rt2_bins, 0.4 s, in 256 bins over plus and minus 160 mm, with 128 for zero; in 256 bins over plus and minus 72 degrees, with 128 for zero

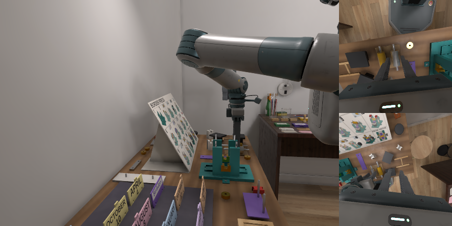R 451 -349 237, 0 0 -100, -20 -98 0, 28. L 378 -177 50, -1 0 -100, -18 98 0, 40. Camera 281 793 363, 39 -90 -17, -92 -39 -3

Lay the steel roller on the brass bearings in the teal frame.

0 128 128 128 128 128 128 199 127 128 117 128 128 128 176
